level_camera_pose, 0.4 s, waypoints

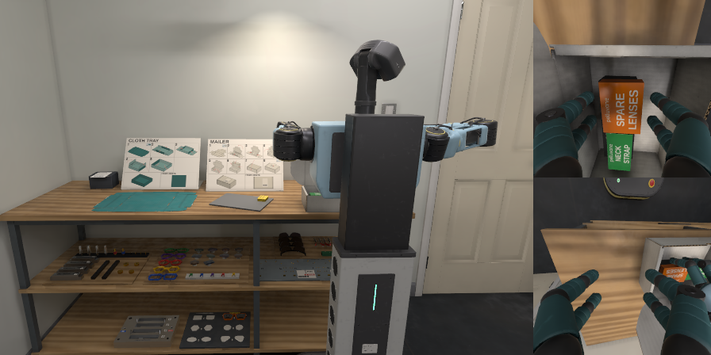R 512 364 1440, -18 97 16, -98 -17 -7, 60, tips 18 -38 131, 19 38 131, -19 38 131, -19 -38 131. L 342 449 1491, 0 100 7, 3 7 -100, 73, tips 18 44 131, 19 -45 131, -19 -44 131, -19 44 131. Base. Camera 514, 0 25 97, 100 -1 0
R628591610482597516402483493060t500500500i500500500m500500500r500500500 L586612623500600507503507400073t500500500i500500500m500500500r500500500 B500500500

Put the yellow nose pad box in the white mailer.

R628591610482597517402483493060 L572602622499600507503507400073i500499500
